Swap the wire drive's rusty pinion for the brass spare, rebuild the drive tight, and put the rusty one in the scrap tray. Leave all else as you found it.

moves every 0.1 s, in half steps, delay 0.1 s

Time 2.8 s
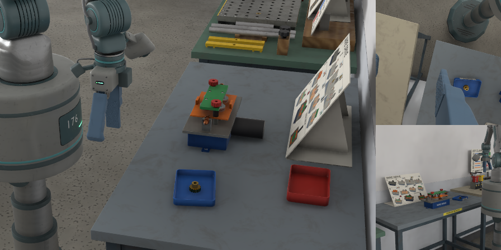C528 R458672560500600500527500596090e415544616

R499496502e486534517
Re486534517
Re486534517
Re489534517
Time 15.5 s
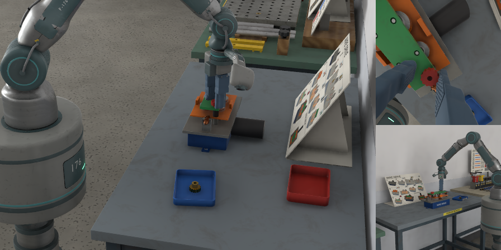C528 R524708663500600501534500406028e447587656

hold
hold
hold
hold
hold
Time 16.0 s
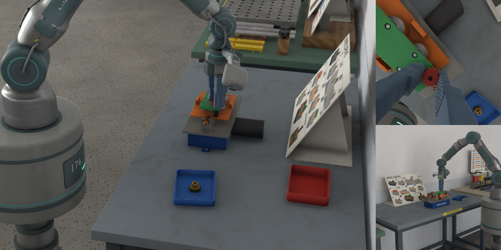C528 R524708663500600500534500406026e447587656

R502498501500450500500
R506498506500402500500
R506498509500378500500
R505498510500378500500
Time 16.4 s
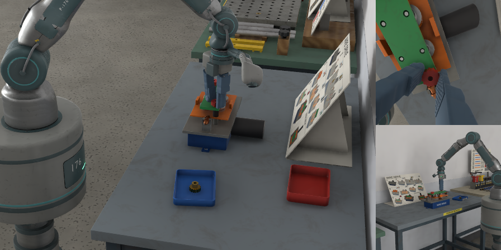C528 R526708665500600500585500448026e448588657

R502498511500376500500
R501498510502376501500
R498498511502376501500
R496498509502378501500
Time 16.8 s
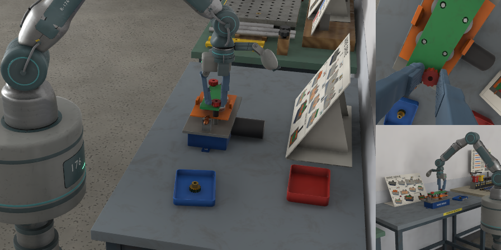C528 R526708667500600499597500523026e449588658

R493498510502378501500
R493498507502376501500
R490498505502376501500
R489498502501376503500
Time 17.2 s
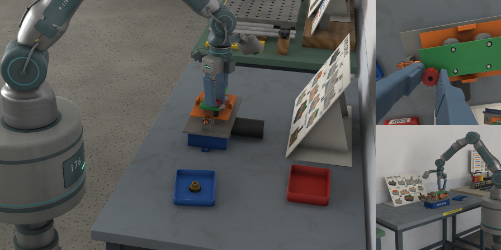C528 R524708669501600500544500590026e447588659

R488498500499376502500
R489498498500378500500
R491498496500378500500
R492498495500376500500
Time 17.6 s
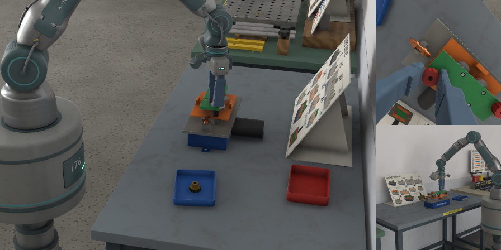C528 R521708669500600501458500591026e446586659

R494498491500376500500
R495498490500376500500
R498498489498376499500
R500498488498378499500
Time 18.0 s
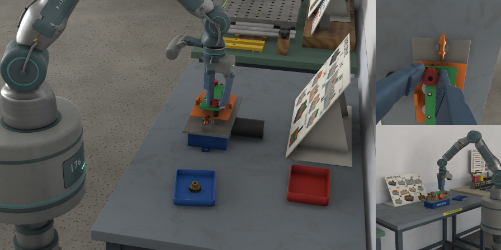C528 R519708666500600501403500524026e445586658

R502498489498378499500
R505498489498376499500
R507498490500376500500
R508498491500378500500
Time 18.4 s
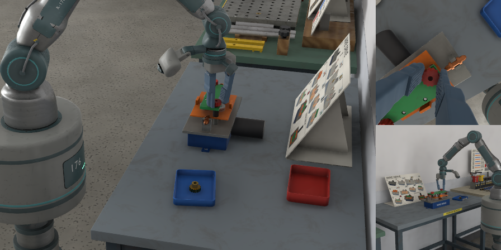C528 R521708663499600501427500431026e445586657

R510498495499378497500
R509498497499386497514
R506498499499426497500
hold
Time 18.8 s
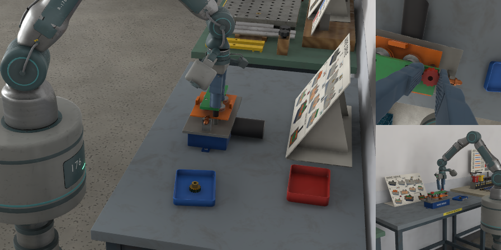C528 R522708663499600500483500401040e447587656

R499498502501496498500
hold
hold
R493498500499552497500
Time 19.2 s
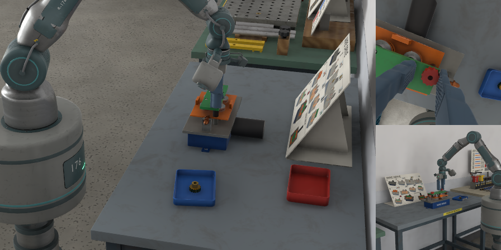C528 R522708663500600500486500401040e446587656

R486498500498602499500
R481498504500626500500
R485496509501624498500
R489496514501624498500
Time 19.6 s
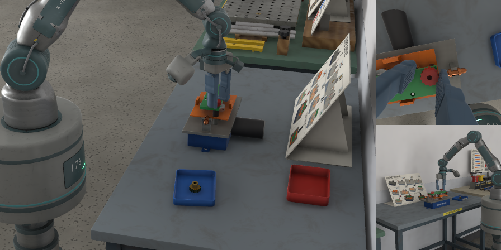C528 R520708664501600500420500441040e444585657

R492496516502624501500
R496498517502622501500
R499498516502622501500
R502498516500624500500
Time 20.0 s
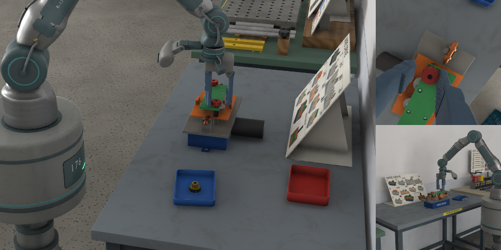C528 R519708667500600500403500525040e444585658

R506498513501624498500
R510498511501622498500
R512496508501622498500
R516496505501624498500
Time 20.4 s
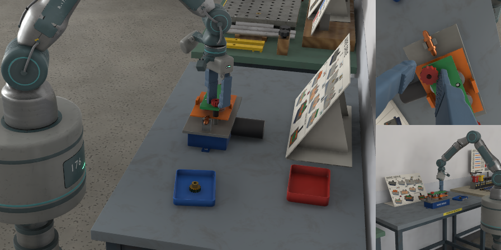C528 R521708670500600499459500591040e446587659

R515498503501624498500
R514498497501622498500
R513498494501622498500
R512496489501622498500
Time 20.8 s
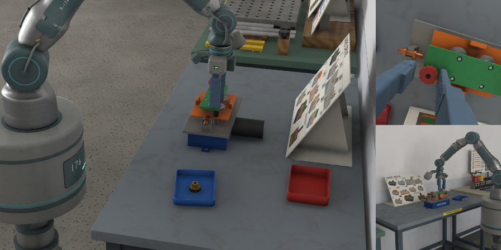C528 R525708670500600500545500589040e448588659

R510498488501622498500
R508498484498624499500
R505498482498624499500
R500496481498622499500
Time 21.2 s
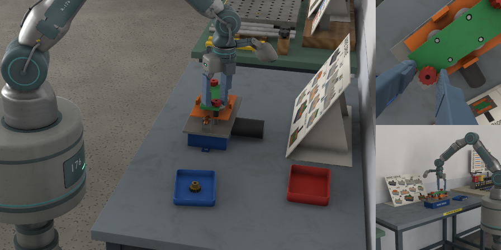C528 R527708667499600500598500521040e450589658

R496496481499622497500
R492498483498622499500
R488498485500624500500
R485498490500624500500
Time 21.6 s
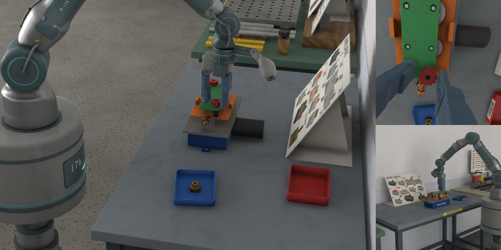C528 R526708663500600501571500429040e449588657

R483496494498614499460
R487496498498572499500
R493498500500528500500
hold
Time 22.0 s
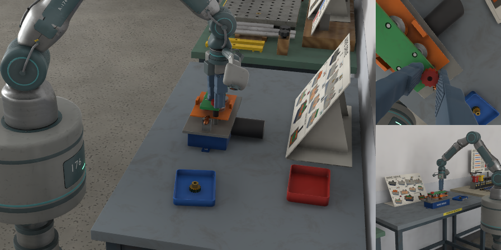C528 R524708663501600500533499406026e447587656

hold
hold
R501498503501450503500
R506498506501402503500
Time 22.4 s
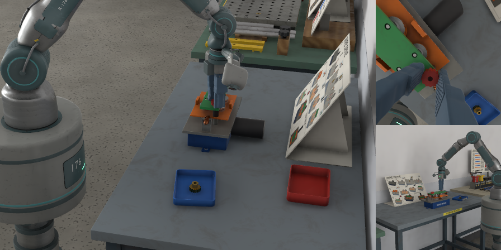C528 R525708663501600500545499410026e447587657

R506498509502376501500
R505498510503376499500
R502498511502376501500
R500498512502378501500
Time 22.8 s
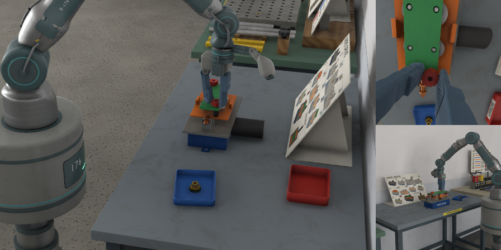C528 R526708666500600499598499478026e449588658

R498496511502378501500
R496496509502376501500
R495496508502376501500
R491498506501376503500
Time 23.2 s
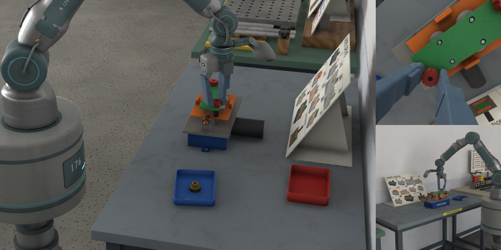C528 R525708669501600500571500570026e448588659

R491498503501378503500
R489496502499376502500
R490496501500376500500
R489496498500376500500
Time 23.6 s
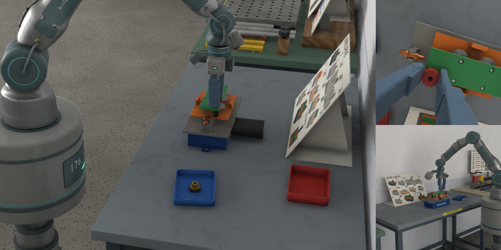C528 R522708669500600500501500600026e447587659

R492496495500376500500
R493496493500376500500
R494496491498378499500
R497496491498378499500
